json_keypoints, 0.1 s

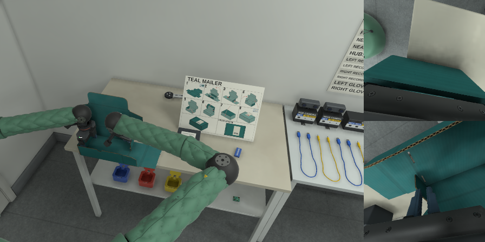R 770 -93 885, 37 -3 -93, 19 98 4, 12. L 758 110 815, 0 0 -100, 100 -1 0, 100. Base. Camera -77 -495 1891, 72 11 -69, 20 -98 5
{"right": {"points": [725.4, -89.0, 996.3, 767.1, -108.6, 884.3, 773.2, -77.0, 885.7]}, "left": {"points": [758.1, 110.7, 934.8, 818.2, 109.8, 814.8, 698.0, 111.0, 814.8]}, "base": [0.0, 0.0, 0.000]}

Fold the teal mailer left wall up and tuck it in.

{"right": {"points": [725.7, -145.8, 1003.7, 770.0, -133.2, 891.7, 772.7, -102.5, 900.9]}, "left": {"points": [758.0, 111.3, 922.2, 818.2, 110.4, 802.3, 697.9, 111.6, 802.2]}, "base": [0.1, -0.1, 0.000]}
